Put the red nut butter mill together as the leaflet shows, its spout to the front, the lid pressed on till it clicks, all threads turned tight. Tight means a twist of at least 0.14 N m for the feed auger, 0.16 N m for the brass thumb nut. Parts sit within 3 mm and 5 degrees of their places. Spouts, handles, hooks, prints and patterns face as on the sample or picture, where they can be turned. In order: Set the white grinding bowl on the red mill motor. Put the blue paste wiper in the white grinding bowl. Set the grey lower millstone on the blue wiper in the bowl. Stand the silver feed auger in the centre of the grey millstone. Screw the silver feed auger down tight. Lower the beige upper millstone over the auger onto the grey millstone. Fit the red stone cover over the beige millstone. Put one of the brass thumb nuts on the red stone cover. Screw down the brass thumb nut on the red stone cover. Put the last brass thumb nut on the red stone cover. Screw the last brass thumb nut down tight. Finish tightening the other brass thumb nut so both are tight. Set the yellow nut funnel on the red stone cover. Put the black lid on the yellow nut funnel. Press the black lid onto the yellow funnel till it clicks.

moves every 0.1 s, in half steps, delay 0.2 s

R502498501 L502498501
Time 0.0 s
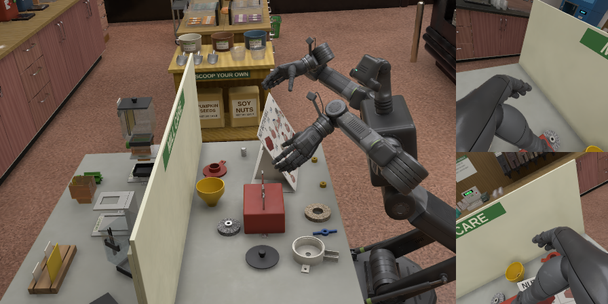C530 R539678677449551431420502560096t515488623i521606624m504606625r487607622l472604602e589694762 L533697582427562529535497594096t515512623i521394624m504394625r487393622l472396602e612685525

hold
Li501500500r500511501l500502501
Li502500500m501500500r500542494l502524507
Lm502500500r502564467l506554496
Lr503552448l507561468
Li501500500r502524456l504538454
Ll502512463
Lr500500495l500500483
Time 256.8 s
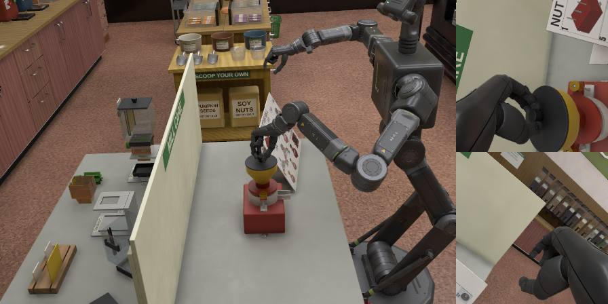C530 R540693764450587498414450497022t515521624i515573625m507543574r490540566l478539560e656668800 L518716611471593476567502426015t512472625i523441625m505442625r490457556l478458551e596702553

Lt500499500i500501500m500501500
Lt500501500i500499500m500499500
Lt500501500i500498500m500499500
Lt500501500i500498500m500498500
Lt500502500i500497500m500497500
Lt502507500i500491500m500490500r500502502l500501501
Li500490500m500489500r500502506l500502505
Lt502504500m501492500r500500505l500501504
Lt501500500r500501503l501502504
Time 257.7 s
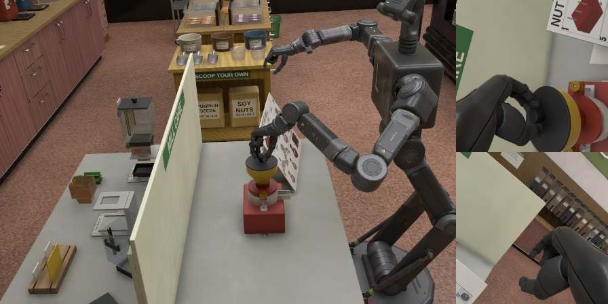C530 R540693764450587498414450497022t515521624i515573625m507543574r490540566l478539560e656668800 L518716611471593476567502426033t513479625i524432626m505432626r491459558l478459552e596702553

Lt501498500r500500502l501502503
Ll501501503
L501506498498500499500r500500502
L503520495499500494500r499500502
L506516494497500493500l500500502
L513492492497500493500r500500502
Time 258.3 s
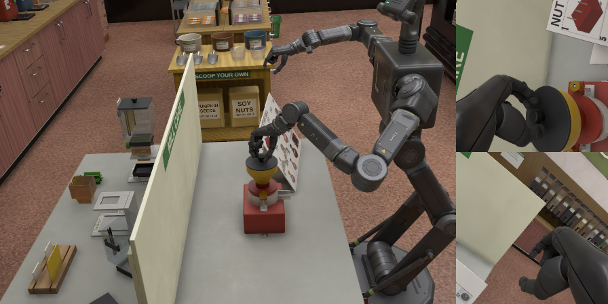C530 R540693764450587498414450497022t515521624i515573625m507543574r490540566l478539560e656668800 L518716611471593476567502426035t514479625i524428626m506429626r491459563l479461558e596702553

L525466487i501501500
L546444480
L570438474r500501501
L589442470
L596448469
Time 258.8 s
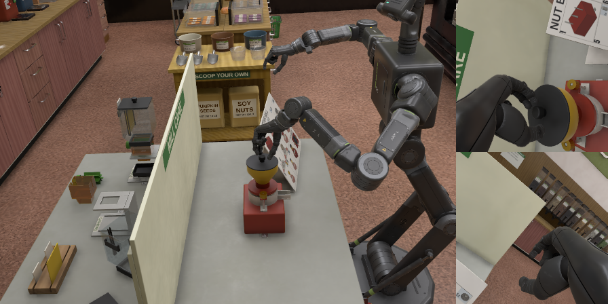C530 R540693764450587498413450497022t515521624i515573625m507543574r490540566l478539560e656668800 L523711609474593475567499425035t515478625i524428626m506429626r490459565l479461560e597700551

L593452470
L580462473
L556474479
L534484488
L515492495
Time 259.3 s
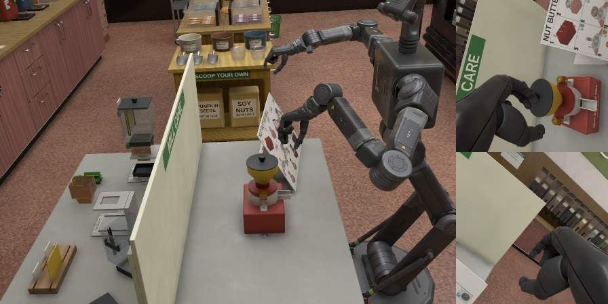C530 R541693764450586498414450497022t515521624i515573625m507543574r490540566l478539560e656668800 L545698602473593475567499425035t515478625i524428626m506429626r490460566l479461560e609692539

hold
hold
hold
hold
hold
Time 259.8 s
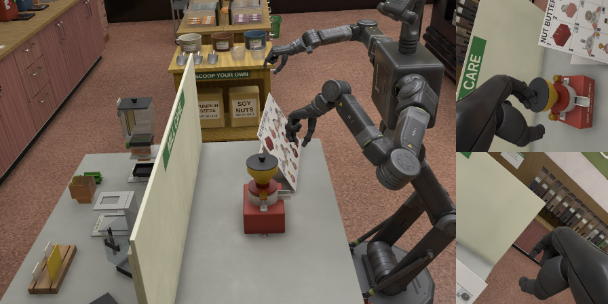C530 R540693764450587498414450497022t515521624i515573625m507543574r490540566l478539560e656668800 L549696601474593475567499425035t515478625i524428626m506429626r490460566l479461560e611690537

L498500499
hold
hold
hold
hold
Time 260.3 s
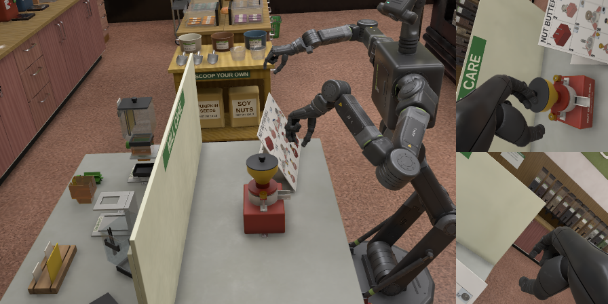C530 R540693764450587498414450497022t515521624i515573625m507543574r490540566l478539560e656668800 L549696601474593475567499425035t515478625i524428626m506429626r490460566l479461560e611690537

hold
hold
hold
hold
hold
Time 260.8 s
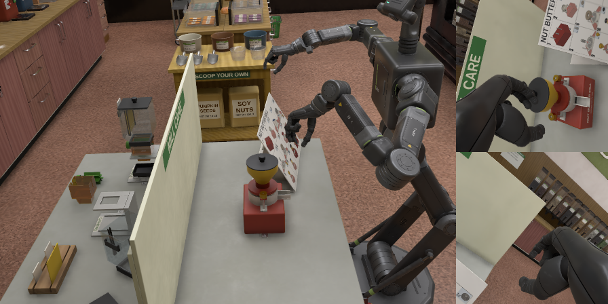C530 R540693764450587498414450497022t515521624i515573625m507543574r490540566l478539560e656668800 L549696601474593475567499425035t515478625i524428626m506429626r490460566l479461560e611690537

done
